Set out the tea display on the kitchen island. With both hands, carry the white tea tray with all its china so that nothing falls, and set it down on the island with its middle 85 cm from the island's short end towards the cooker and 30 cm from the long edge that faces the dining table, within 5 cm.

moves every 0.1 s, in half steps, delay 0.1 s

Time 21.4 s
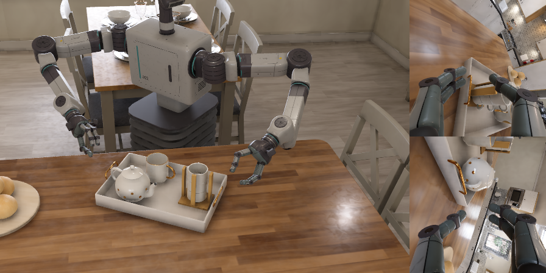C532 R407747608557534425539409488040t500471645i512528646m488528646e332707736 L543742569435546439432429520040t500529645i512472646m488472647e604692695

hold
hold
R501498503
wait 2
R501498503 L500498500
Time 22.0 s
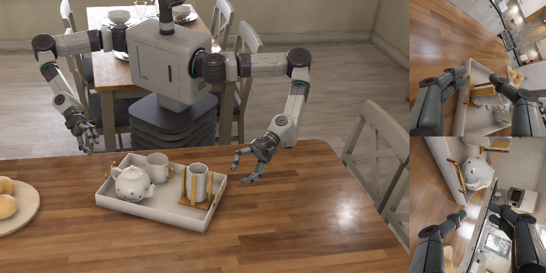C532 R407747608557534425539409488040t500471645i512528646m488528646e331706736 L543741569435545439432429520040t500529645i512472646m488472647e604692695

R502500501
hold
L501496503
hold
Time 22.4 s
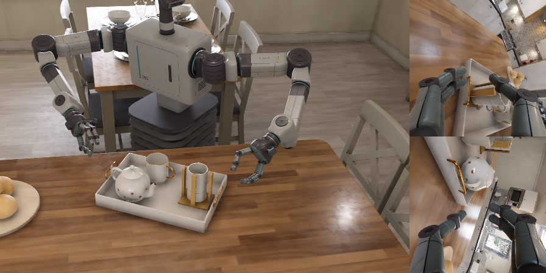C532 R407747608557534425539409488040t500471645i512528646m488528646e332707736 L543741569435545439432429520040t500529645i512472646m488472647e604692694

hold
hold
hold
hold
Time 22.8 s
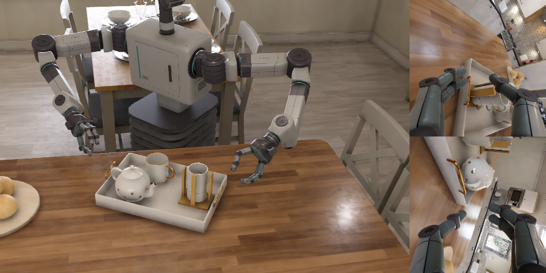C532 R407747608557534425539409488040t500471645i512528646m488528646e332707736 L543741569435545439432429520040t500529645i512472646m488472647e604692694

hold
hold
hold
hold
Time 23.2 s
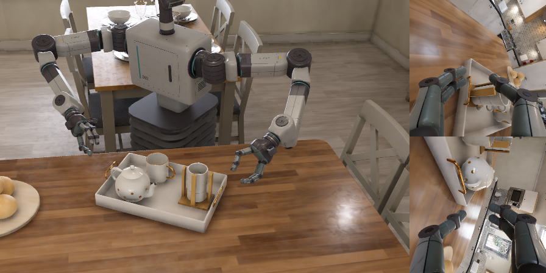C532 R407747608557534425539409488040t500471645i512528646m488528646e332707736 L543741569435545439432429520040t500529645i512472646m488472647e604692694

done
